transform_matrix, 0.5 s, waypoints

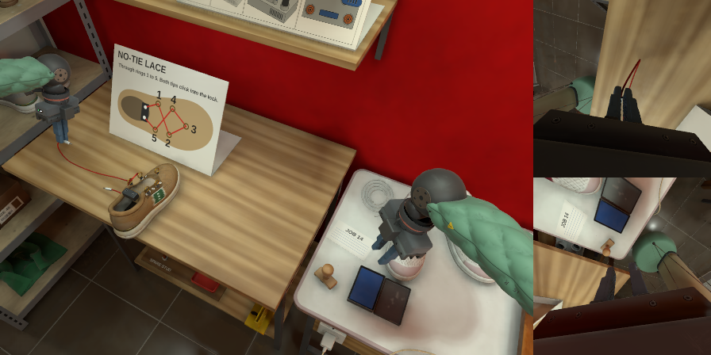R 570 -430 196, -11 23 -97, -90 -44 0, 24. L 772 513 114, -36 9 -93, 91 -17 -37, 6. Base. Camera 152 -287 928, 60 16 -79, 24 -97 -1
right matrix: 0.428 -0.897 -0.112 0.570 -0.865 -0.443 0.234 -0.430 -0.260 -0.003 -0.966 0.196; gripper: 0.024
left matrix: 0.188 0.915 -0.358 0.772 0.982 -0.166 0.091 0.513 0.024 -0.369 -0.929 0.114; gripper: 0.006
base: 0.000 0.000 0.000

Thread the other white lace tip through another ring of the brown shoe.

right matrix: 0.432 -0.894 -0.117 0.570 -0.865 -0.448 0.227 -0.430 -0.256 0.003 -0.967 0.196
left matrix: 0.100 0.923 -0.371 0.734 0.995 -0.087 0.051 0.386 0.015 -0.374 -0.927 0.135
base: 0.000 0.000 0.001
